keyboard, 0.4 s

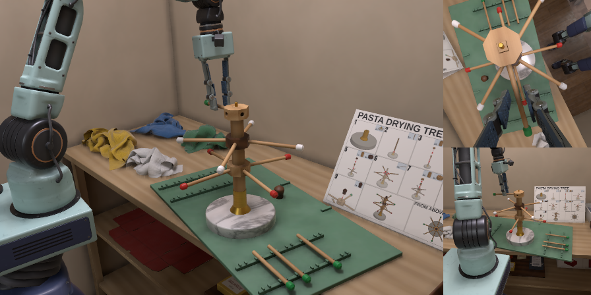R -22 354 1200, 7 99 -12, -87 0 -48, 28. Base. Camera 700, -2 38 93, 100 5 0

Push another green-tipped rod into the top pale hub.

> d4 r24 w1 i1 q1
